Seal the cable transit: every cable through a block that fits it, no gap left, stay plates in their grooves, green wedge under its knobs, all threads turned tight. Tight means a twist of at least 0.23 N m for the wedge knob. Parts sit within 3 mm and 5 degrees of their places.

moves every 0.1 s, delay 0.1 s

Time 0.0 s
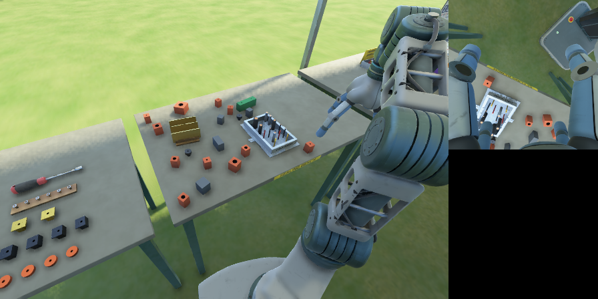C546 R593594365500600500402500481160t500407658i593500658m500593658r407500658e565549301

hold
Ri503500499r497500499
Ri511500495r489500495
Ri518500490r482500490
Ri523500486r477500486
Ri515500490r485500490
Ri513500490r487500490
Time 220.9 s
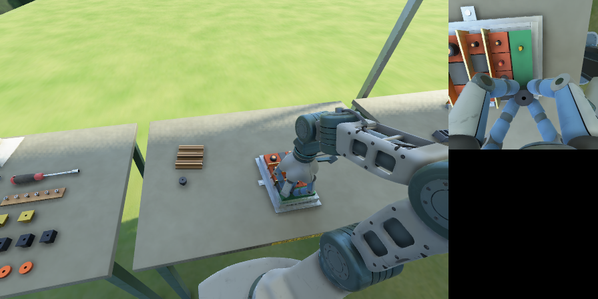C546 R555641345500600500423500436024t500479655i521500657m500522657r479500657e573549281

R500500501500556500500i484500492m500484492
R500499501500555500500
R500499501500555500500
R499499501500556501500
R499499501501556501500
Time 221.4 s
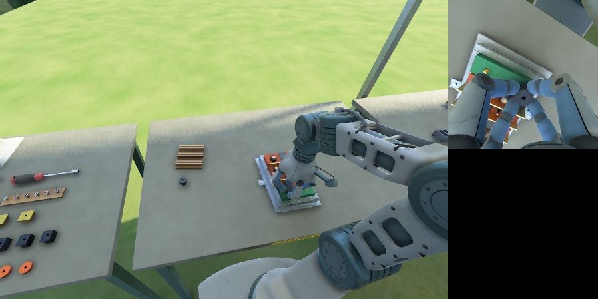C546 R555641345500600500405500531023t500479655i521500657m500521656r479500657e573549281

R499499501501556500500
R499499501500555500500
R499499501500555500500
R500499501500556500500e501499501
R500499502500556500500
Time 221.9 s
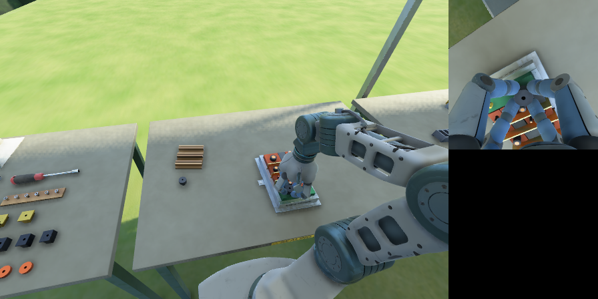C546 R555642345500600500465500594023t500479656i521500657m500521656r479500657e572549280

R500499502501555500500
R499499502501555500500
R500499502501556500500
R500499502501556501500
R500499502501556501500
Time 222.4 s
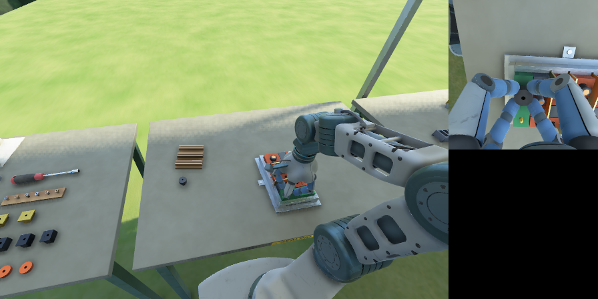C546 R555642345500600500569500573023t500479656i521500657m500521656r479500657e572549280

R500499502500556500500
R500499502500556500500e500500501
R500499502501555500500
R500499501501555500500
R500499502500556500500
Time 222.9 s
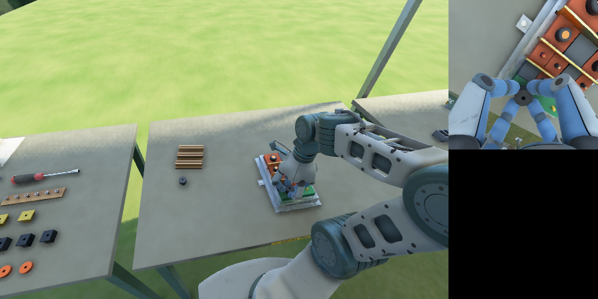C546 R555642345500600500598500481023t500479656i521500657m500521656r479500657e571550280

R500499502500556500500
R500499501501556500500
R500499501501552500500
R500499501500533500500e499500500
R500499501500513500500
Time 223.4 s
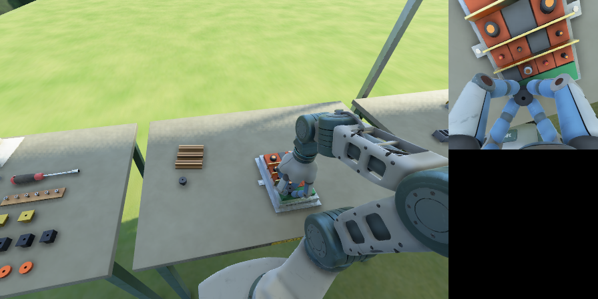C546 R555642345500600500548500412023t500479656i521500657m500521656r479500657e569551279

hold
hold
R500499501500494500500t500505498i488500494m500488494r513500494
R500499501500485500500t500502499i496500498m500496498r504500498
R500499501500467500500t500499500i501500500m500501500r499500500
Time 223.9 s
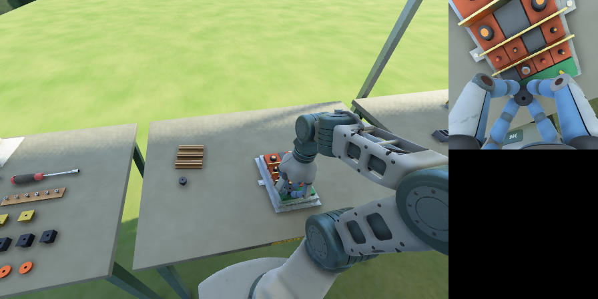C546 R555642345500600500553500415024t500479656i521500657m500522657r479500657e569551279

R500499501500449500500t500497500i503500500m500503500r497500500
R500500501500441500500t500496500i503500500m500503500r497500500
R500500500500439500500t500497500i503500500
R501500500500439500500t500499500
R501500500500440500500
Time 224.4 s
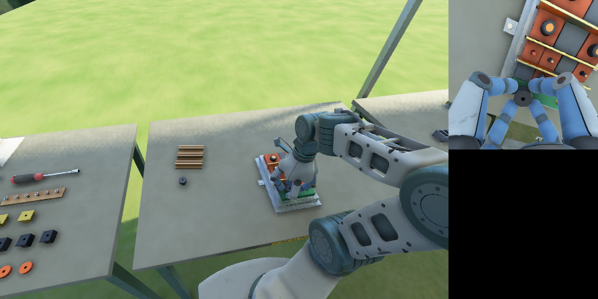C546 R555641345500600500599500490031t500475656i525500657m500526657r475500657e570550279

R500500500500440500500t500499501i502500500m500501500r498500500
R499500500500439500500t500498501i502500500m500502500r497500500
R500500500500439500500
R500500500500440500500i502500500
R500500500500440500500t500498500
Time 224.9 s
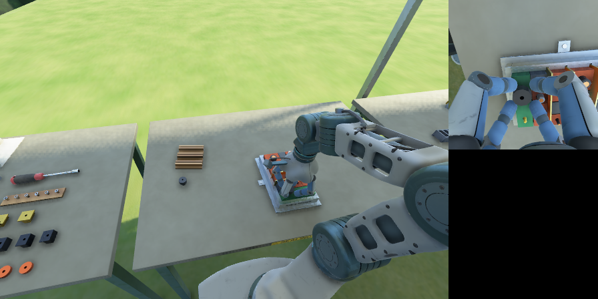C546 R555641345500600500555500584035t500474657i527500657m500527657r472500657e571550280

R500500500500440499500t500498501
R500500500500439499500i501500501m500501501
R500500500500439500500
R500500500500440500500
R500500500500440499500
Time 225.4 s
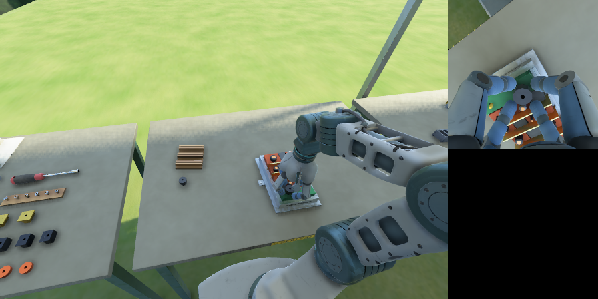C546 R555642345500600501442499581038t500471657i529500658m500529658r472500657e572549280

R500500500500439499500
R500500500500439500500
R500500500500440500500
R500500500500440499500
R500500500500439499500
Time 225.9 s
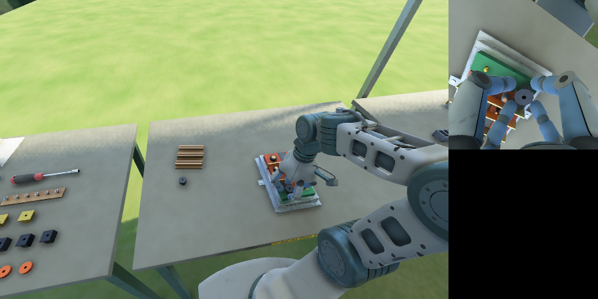C546 R555642345500600500400500496038t500471658i529500658m500529658r472500657e572549280

R500500500500439500500
R500500500500440500500
R500500500500440500500
R500499500500440499500
R500499500500443500500
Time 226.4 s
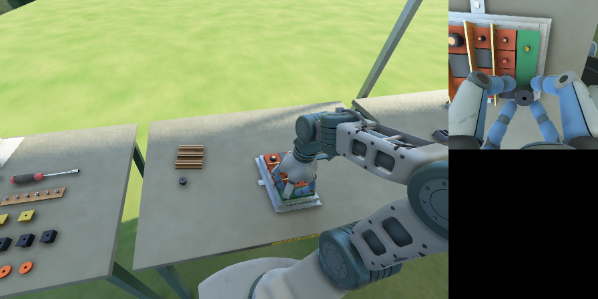C546 R555642345500600500468500405038t500471657i529500658m500529658r472500657e573549281

R500500500500464500500
R500500500500486500500
hold
hold
hold
R500500500500502500500t500505500i494500500m500494500r504500500
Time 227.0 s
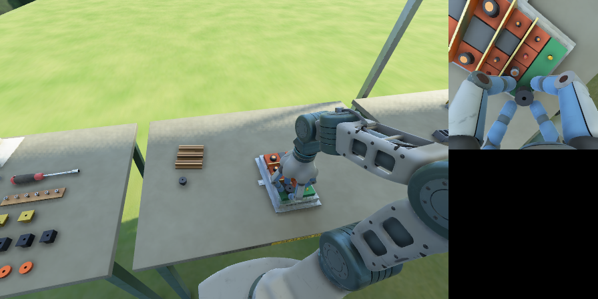C546 R555641345500600500500500400038t500471657i529500658m500529658r472500657e573549281

R500500500500505500500
R500500500500510500500t500505500i494500500m500494500r504500500
R500500500500517500500t500504500i496500500m500496500r504500500
R500500500500532500500t500502499i495500498m500495498r503500499
R500500500500546500500t500505497i490500495m500489495r509500496
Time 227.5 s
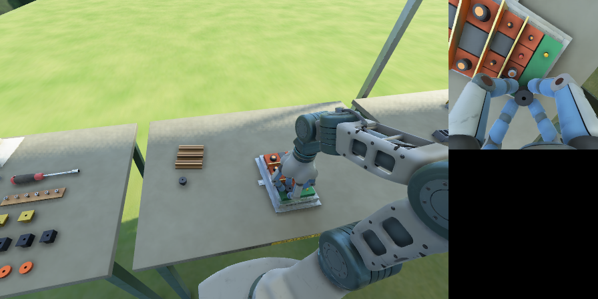C546 R555641345500600500480500402027t500478658i523500658m500524658r476500657e573549281

R499500500500554500500t500508495i485500492m500484491r514500493e502499501
R499500501501556500500t500509496i485500492m500483492r514500493
R499499501501556500500t500508496i484500492m500483491r514500493
R499499501500556500500t500508496
R499499501500555500500
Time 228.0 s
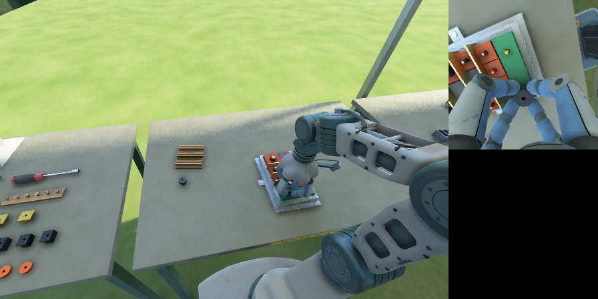C546 R555642345500600500408500461023t500479656i521500657m500522657r479500656e573549281

R499499501500555500500
R499499501501556501500r514500493
R500499502501556501500
R500499502500556500500
R499499502500556500500
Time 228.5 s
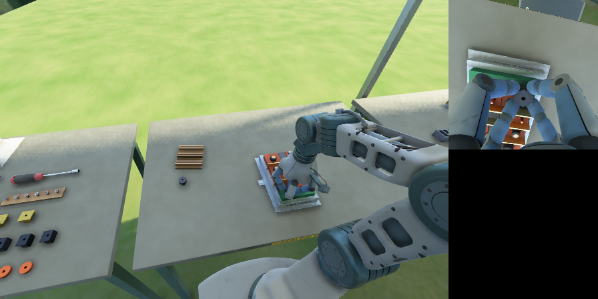C546 R555642345500600500418500557023t500479656i521500657m500522657r479500656e572549281

R500499502500556500500
R500499502501556500500e501499501
R500499502501556500500
R500499502501555501500
R500499502500555501500
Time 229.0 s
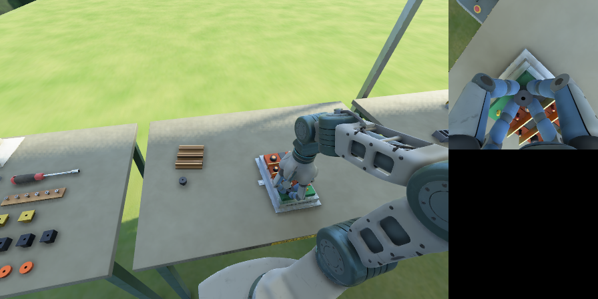C546 R555642345500600500505500600023t500479656i521500657m500521657r479500656e572549281

R500499502500556500500
R500499502500556500500
R500499501501556500500
R500499501501556500500e501500499
R500499501500556500500
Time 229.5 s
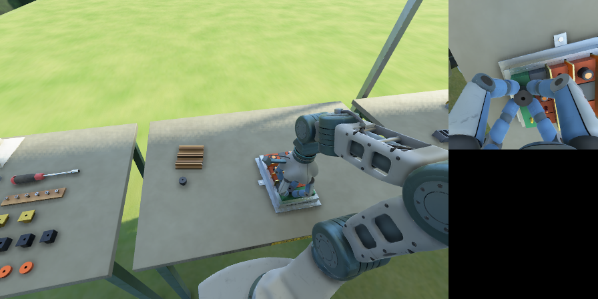C546 R555642345500600500587500549023t500479656i521500657m500521657r478500656e571549280

R500499501500556500500
R500499501500556500500
R500499501501556500500
R500499501501556500500
R500499501500556500500
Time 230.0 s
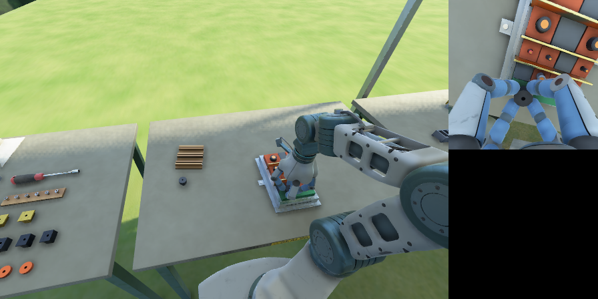C546 R555642345500600500588500452023t500479656i521500657m500522657r478500656e570550279

R500499501500552500500e498501500
R500499501500533500500
hold
R500499501500502500500t500508497i484499492r515499493
hold
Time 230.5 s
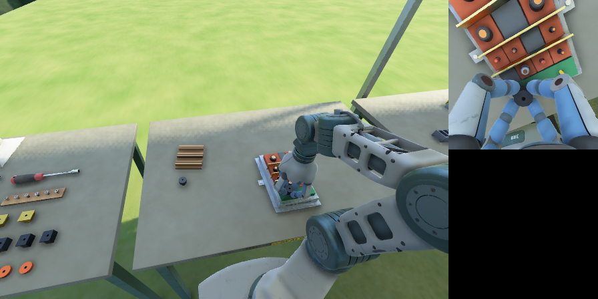C546 R555642345500600500546500411023t500479656i521500657m500522657r478500656e569550279

hold
R500499501500494500500t500504498i492499496m500492496r508499496
R500499501500485500500t500500499i499500500m500499500r500500499
R500499501500466500500t500498500i502500500m500502500r498500500
R500499500500449500500t500496500i504500500m500503500r497500500
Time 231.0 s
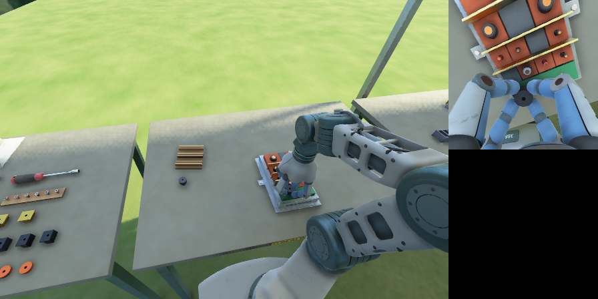C546 R555642345500600500565500424026t500478656i522500657m500523657r477500656e569550280

R500500500500441500500
R500500500500440500500t500498500r498500500
R500500500500439500500
R500500500500439500500i502500500m500502500
R500500500500440500500t500498501i503500500r499500500
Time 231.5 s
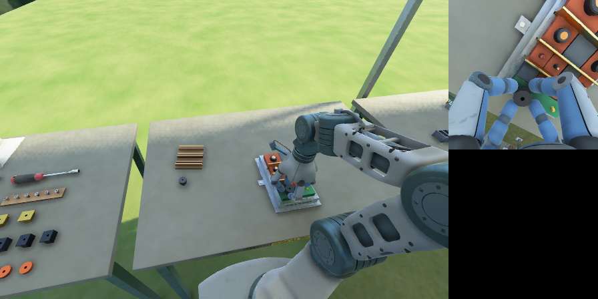C546 R555642345500600500598500522031t500475656i525500657m500526657r474500656e571550280

R500500500500440500500t500497501m500502500r498500500
R500500500500439500500r499500500
R500500500500439500500r499500501
R500500500500440500500t500499501i501500501m500501500r499500501
R500500500500440499500
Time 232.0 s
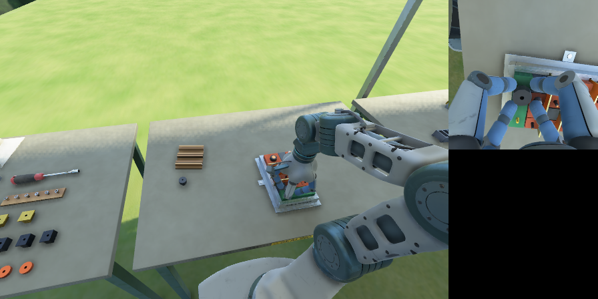C546 R555642345500600500525500597036t500472657i528500657m500528657r472500657e572549280

R500500500500439499500
R500500500500439500500
R500500500500440500500
R500500500500440500500
R500500500500440499500
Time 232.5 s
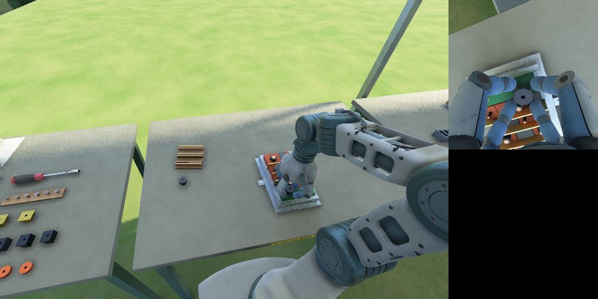C546 R555642345500600500425499566037t500472658i529500658m500528657r472500657e572549280

R500499500500439499500
R500499500500439500500
R500500500500439500500
R500501500500440499500
R500500500500440499500
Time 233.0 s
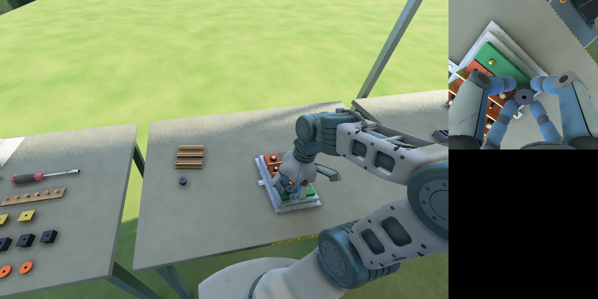C546 R555642345500600500404500474037t500472658i529500658m500528657r472500657e572549280

R500500500500440500500
R500500500500439500500
R500500500500439500500
R500499500500443500500
R500499500500464500500
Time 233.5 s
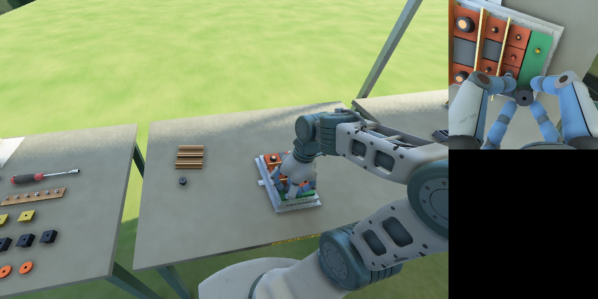C546 R555642345500600500488500401037t500472658i529500658m500528657r472500657e573549281

R500500500
R500500500500498500500
hold
R500500500
R500500500500501500500t500505500i494500500m500496500r505500500
R500500500500503500500
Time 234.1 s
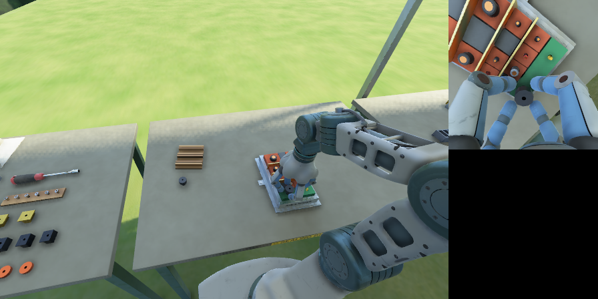C546 R555642345500600500500500400037t500472658i529500658m500528657r472500657e573549281

R500500500500507500500t500505500i494500500m500496500
R500500500500512500500t500505500i494500500m500496500r505500500
R500500500500524500500m500496500r504500500
R500500500500540500500t500501500i498500499m500500501r501500500
R499500500500550500500t500507496i488500494m500490495r510500495
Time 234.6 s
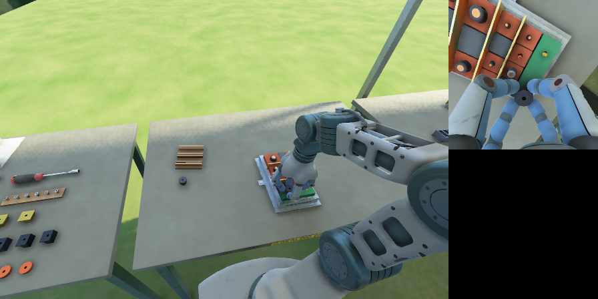C546 R555642345500600500473500404026t500479658i522500659m500524658r478500658e573549281

R499501500500554500500t500513493i479500489m500480490r520500490e502499501
R499500500500555500500t500514493i477500488m500479489r521500489
R499499500500555500500t500513493i476500486m500478488r521500488
R499500501500554500500t500515492i474500485m500477487r523500487
R499499501500554500500
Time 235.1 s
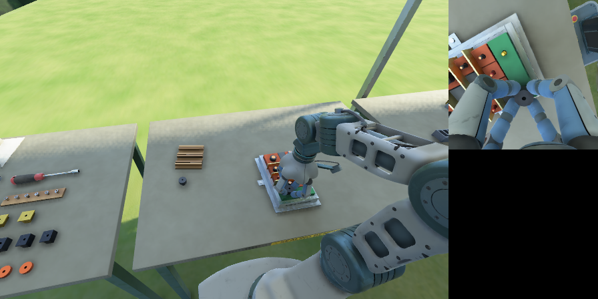C546 R555642345500600500405500469022t500481656i521500657m500522657r480500656e573549281

R499499501501555500500i473500484m500476486r524500486
R499499501501555500500t500516492i472500484m500475486
R499499501501555500500
R499499502500555501500t500516491i472500483
R499499502500554501500
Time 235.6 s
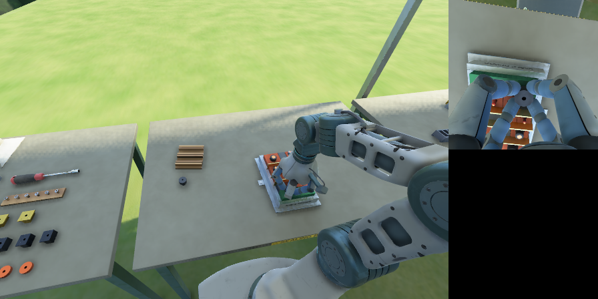C546 R555642345501600500422500562022t500481656i521500657m500522656r480500656e572549280

R499499502501554500500e501500501
R499499502501555500500
R499499502501555500500t500517491i471500483m500474485r526500485
R499499503500555501500i471500482r526500484
R500499503501555501500
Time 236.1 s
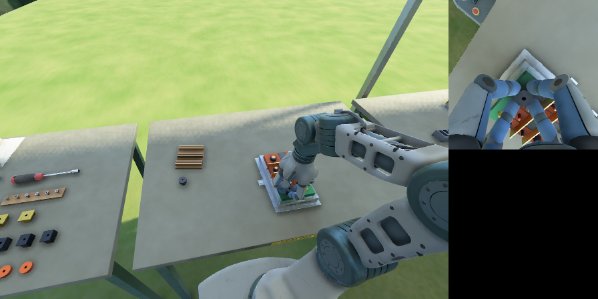C546 R555642344501600500509500600022t500481656i520500657m500521656r480500656e572549281

R500499502501550500500
R500499502500541500500
R500499503500534500500
R500499502501531500500
R500499502501531500500e502499500
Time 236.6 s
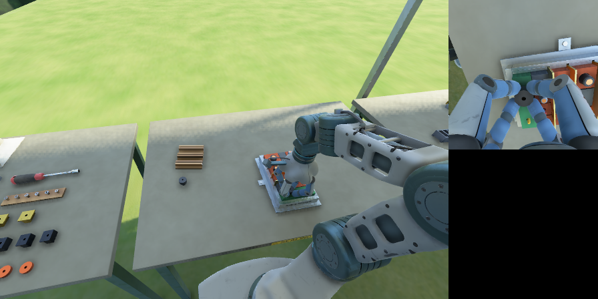C546 R555642345500600500576500565022t500481656i520500657m500521656r480500656e571550280

R501499502501531500500
R501499502500531500500
R501499502500532500500
R501499502501532500500m501473484
R501499502501532500500
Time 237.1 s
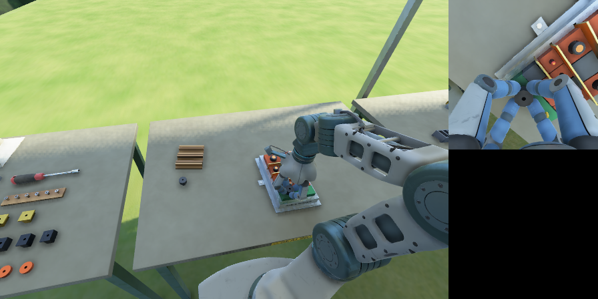C546 R555642345500600500598500520022t500481656i520500657m500522656r480500656e571549280

R501499502500528500500
R501499502500520500500
R501499501501514500500
R500500500500495500500
hold
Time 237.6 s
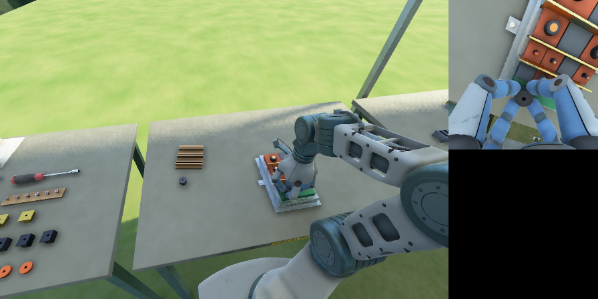C546 R555642345500600500598500480022t500481656i520500657m500522656r479500656e571550280

hold
R500500500500501500500
hold
R500500500500503500500t500511495i478500488m501480489r519500490
R500500500500509500500i479500489m501481490
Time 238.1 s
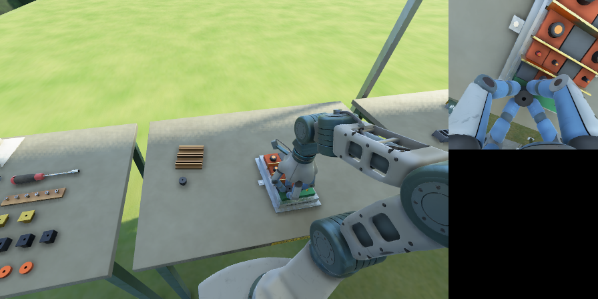C546 R555642345500600500599500487022t500481656i520500657m500522656r480500656e570550280

R500500500500511500500i478500488m501480489
R500500500500507500500t500514493i475500485m501477487r523500487
Rt500516492i472500483m501474485r526500485
Rt500516491i471500482m501472483r527500484
Rm501472483
Rt500513494i476500487m501477488r522500488
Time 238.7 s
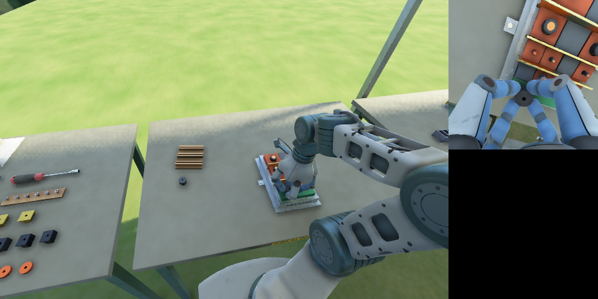C546 R555642345500600500598500478022t500481656i520500657m500522656r479500656e570550280

R500499500t500505498i490500496m500491496r509500496
R500496500t500499500i501500500m500501500r499500500
R500488500t500497500i503500500m500503500r497500500
R498479501500501500500t500495500i505500500m500505500r495500500
R484476503500494500500t500483500i516500499m500516500r484500500
R466478507500486500500t500477500i523500499m500521500r478500500
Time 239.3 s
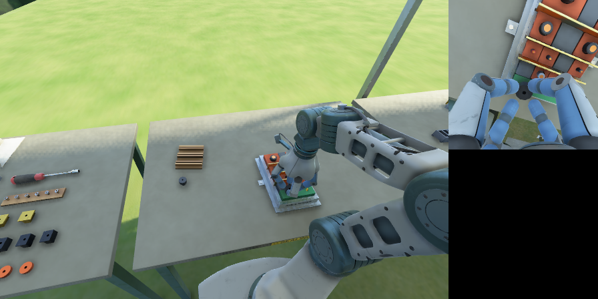C546 R552635345500600500598500480036t500473657i527500658m500529657r473500657e571550278

R449485511500481500500t500481500i519500499m500517500r482500500
R441493512499479500500i511500500r489500500
R437498512499478500500
R437500512500478500500
R437500512501478501500
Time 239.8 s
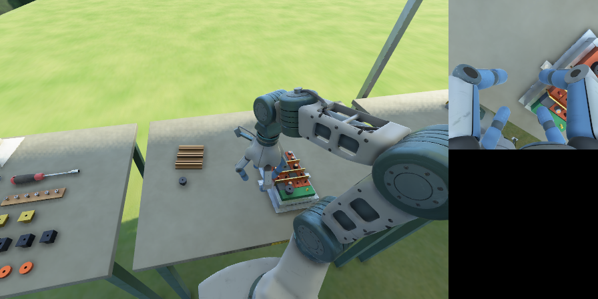C546 R523631351501600500598499517072t500454657i545500657m500545657r455500657e563549294

R438500512500478501500
R438500513500478501500
R437501513500478501500
R437503512501478501500
R438505512501479501500
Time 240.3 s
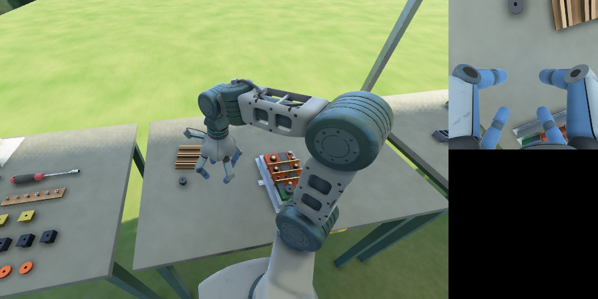C546 R489632358500600500584500555072t500454657i546500657m500545657r455500657e542549312

R439510512501479501500
R442516512500479500500e453513526
R453523510500481500500
R467528507501484501500
R482524504501489502500
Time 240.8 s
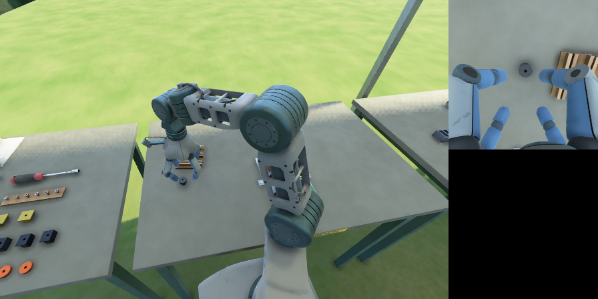C546 R463641363501600500559500581072t500454657i546500657m500545657r455500657e519555324

R494517502501494501500
R500509501
hold
hold
hold
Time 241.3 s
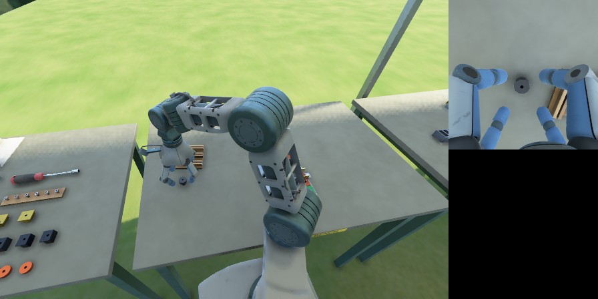C546 R461646363500600500555499584072t500454657i546500657m500545657r455500657e517556325

hold
R501507500500498500500t500504500i495500500m500496500r504500500
R501514499500496500500t500511500i488500500m500489500r511500500
R500518499500496500500i488500500m500489500r511500500
R500517500t500511500i488500500m500489500r511500500
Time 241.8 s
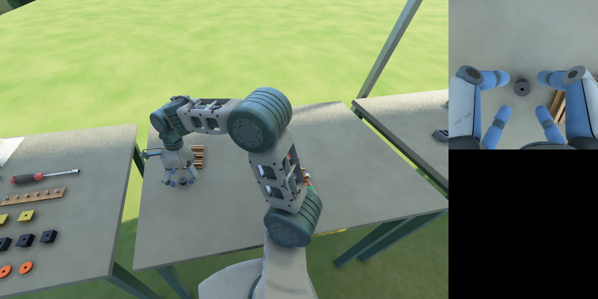C546 R461649363500600500552500585060t500461657i539500657m500540657r460500657e516556325

R501512500500499500500t500511500i488500500m500489500r511500500
R501506500t500511500i488500500m500489500r511500500
R500502500t500510500i493500500m500489500r511500500
Rt500504500i495500500m500496500r505500500
Rt500504500i496500500m500495500r505500500
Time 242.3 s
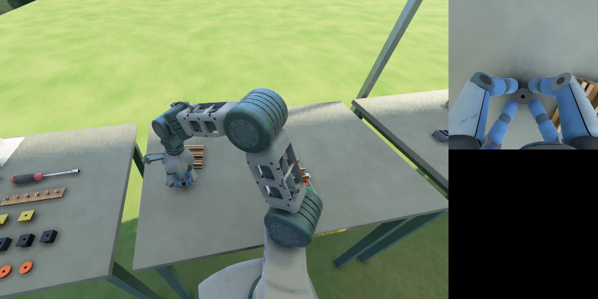C546 R461654363500600500551499586027t500477657i524500658m500523657r477500657e515557327

Rt500502499i494500498m500495498r504500498
R500496500t500507497i488500494m500489495r511500495
R500489500t500510495i482500491m500483492r517500492
R500476500t500510495m500484492r516500492
R503464500500498501500
R515457498500491500500
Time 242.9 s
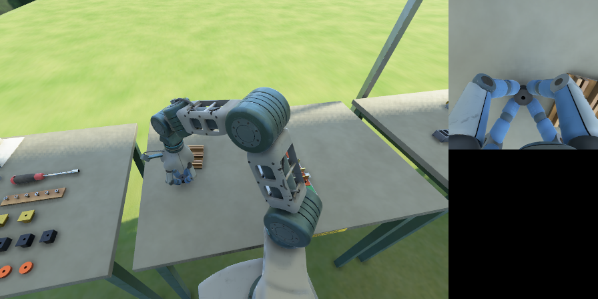C546 R461647363500600501550500586022t500480656i521500657m500521656r479500656e518555325

R531457495500482500500
R547468493499475500500
R559482492499473499500
R564492492500472499500
R565497491500472499500
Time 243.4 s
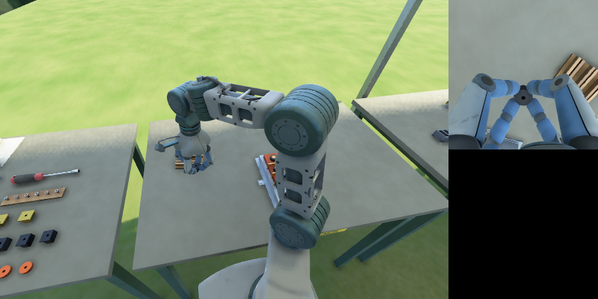C546 R479631361499600500520500598022t500480656i521500657m500521656r479500656e535550317

R566499491499472499500
R566500491499472499500
R565501491500472499500
R565501491500472499500
R565500492500472499500
